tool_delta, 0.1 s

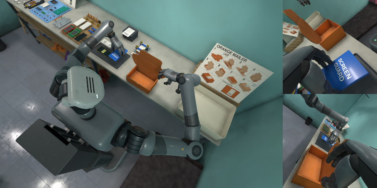R 218 742 476, -17 97 19, -69 -25 67, 35, tips 17 21 124, 26 73 125, 6 73 125, -15 73 121. L -126 883 832, 3 100 -1, -80 3 60, 71, tips 17 -4 124, 27 -90 125, 6 -93 124, -16 -84 121. Base. Camera 1775, 9 89 44, 100 -10 0

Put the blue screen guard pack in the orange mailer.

R500500500500500500501t500500500i500500500m500500500r500499500 L500499458500500500485t501489500i500505500m500506499r500499500 B500500500
